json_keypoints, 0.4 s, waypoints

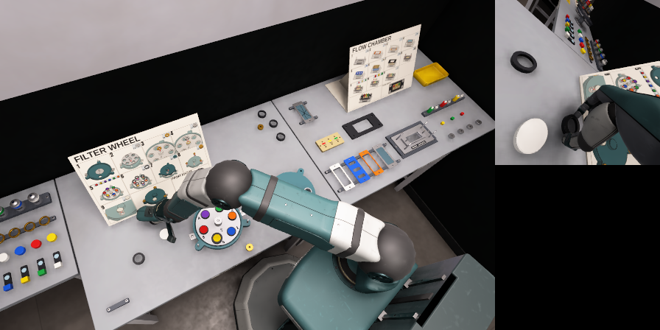R 599 298 869, 13 -14 -98, 74 68 0, 21, tips 15 21 125, 15 70 126, 6 44 73. Base. Camera 178 338 1943, 31 -37 -88, -65 -75 9
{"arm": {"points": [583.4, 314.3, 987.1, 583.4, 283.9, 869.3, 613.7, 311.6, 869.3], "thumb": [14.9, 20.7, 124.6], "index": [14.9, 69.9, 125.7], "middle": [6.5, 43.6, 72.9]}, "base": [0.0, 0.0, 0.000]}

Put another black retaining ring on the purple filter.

{"arm": {"points": [552.6, 270.1, 1012.1, 556.9, 244.3, 894.2, 576.8, 261.1, 894.2], "thumb": [15.9, 26.3, 123.5], "index": [16.1, 64.6, 124.4], "middle": [6.5, 43.6, 68.8]}}
